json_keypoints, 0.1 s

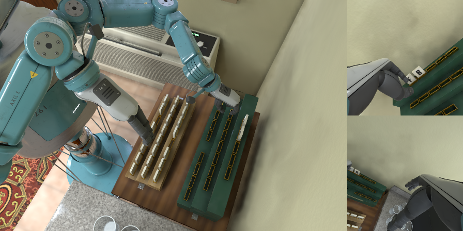R 466 38 636, 0 0 -100, 100 0 0, 96, tips 15 -12 123, 21 106 124, 4 106 125. L 575 369 302, 12 4 -99, -94 -32 -13, 8, tips 16 -31 124, 15 -64 125, 7 -43 71. Base. Camera 699 -92 1148, -28 35 -89, 80 60 -2
{"right": {"points": [466.1, 37.9, 756.1, 408.1, 38.0, 636.1, 524.1, 38.0, 636.0], "thumb": [15.0, -12.0, 123.1], "index": [21.2, 105.6, 124.3], "middle": [4.0, 106.3, 125.3]}, "left": {"points": [560.5, 363.9, 421.1, 562.3, 364.6, 300.3, 588.3, 373.5, 303.9], "thumb": [15.6, -30.6, 124.0], "index": [15.3, -63.7, 125.2], "middle": [6.7, -42.9, 70.7]}, "base": [0.0, 0.0, 0.000]}

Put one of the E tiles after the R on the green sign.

{"right": {"points": [466.4, 37.8, 756.0, 408.4, 37.9, 636.0, 524.4, 37.8, 636.0]}, "left": {"points": [504.7, 371.9, 404.2, 505.4, 372.2, 283.4, 531.5, 381.1, 286.8], "thumb": [15.7, -30.4, 124.1], "index": [15.3, -63.6, 125.1], "middle": [6.7, -42.8, 72.0]}, "base": [-0.1, -0.1, 0.000]}
